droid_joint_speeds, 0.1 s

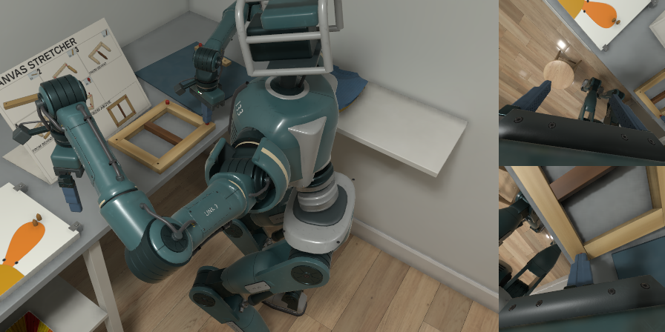R joints 103 49 -100 139 -85 84 30, 289 -155 843, 0 -1 -100, 86 -51 1, 0. L joints 161 71 -126 106 119 -115 49, 328 381 1072, 0 0 -100, 26 -97 0, 110. Torso joints 264. Base. Camera -139 901 1772, 18 -69 -70, -95 -31 6

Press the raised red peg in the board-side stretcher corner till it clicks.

[0.11, 0.01, 0.11, 0.01, 0.18, 0.08, -0.01, 1.00, 0.02, 0.01, 0.00, 0.01, 0.00, -0.01, 0.01, 0.00, -0.001, 0.000, 0.000, 0.00]
